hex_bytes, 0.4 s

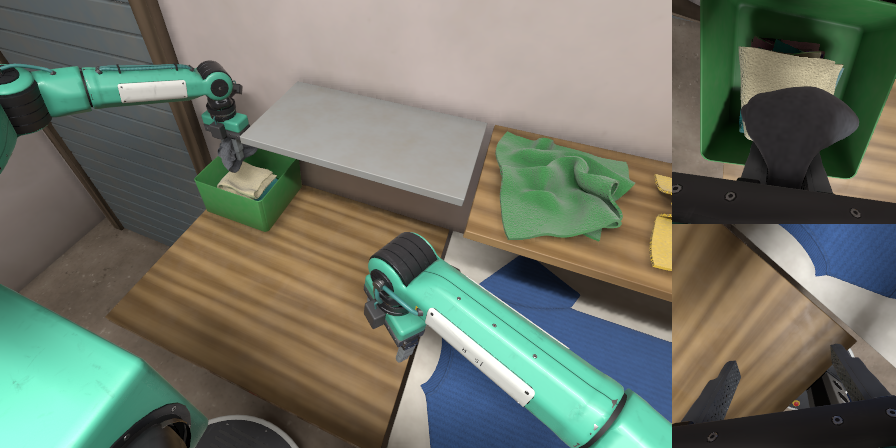R 86 608 278, 0 100 2, 43 1 -90, 89. L -283 613 793, 1 100 -1, 91 -1 -41, 22. Base. Camera 808, -1 75 66, 100 1 0

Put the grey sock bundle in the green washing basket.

8008008008008008003038827F199E800800800D3E800800800
